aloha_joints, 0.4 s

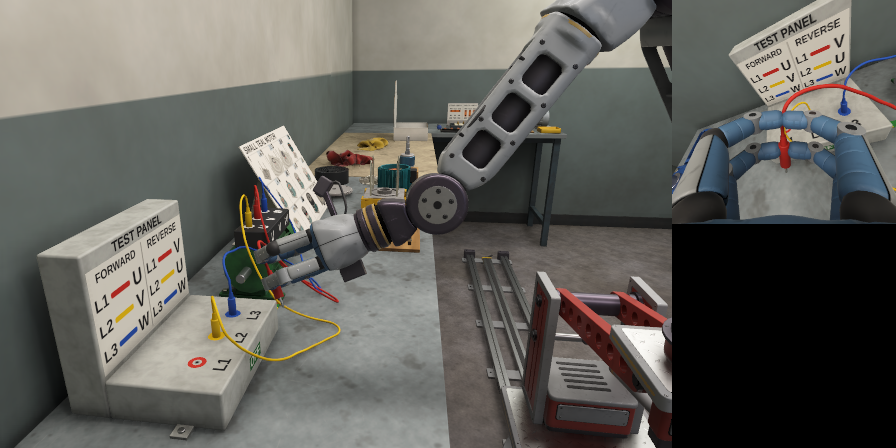R joints 74 27 116 19 -29 101, 474 -696 186, 10 -91 -40, -93 6 -37, 0, tips 19 -7 130, 18 5 130, -18 11 129, -18 -11 129. Torso joints 318. Base. Camera 1052 -494 458, -93 -16 -32, -16 99 -1
[1.284, 0.463, 2.019, 0.325, -0.515, 1.768, 0.00, 0.019, -0.007, 0.130, 0.018, 0.005, 0.130, -0.018, 0.011, 0.129, -0.018, -0.011, 0.129, 0.318, 0.000, 0.000, 0.000]

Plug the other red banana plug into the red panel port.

[1.215, 0.754, 1.814, 0.397, -0.978, 1.428, 0.00, 0.019, 0.011, 0.116, 0.018, -0.021, 0.108, -0.018, -0.014, 0.110, -0.018, 0.015, 0.110, 0.318, 0.000, 0.000, 0.000]
